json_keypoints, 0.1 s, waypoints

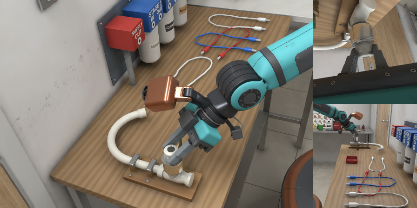R 452 481 120, 46 57 -68, -77 63 0, 34. Camera 104 885 755, 50 -55 -67, -80 -59 -11
{"arm": {"points": [396.3, 412.3, 200.8, 473.1, 463.7, 119.6, 431.2, 497.9, 119.7]}}

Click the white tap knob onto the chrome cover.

{"arm": {"points": [398.7, 412.7, 199.3, 461.6, 472.3, 115.6, 445.0, 485.9, 115.6]}}
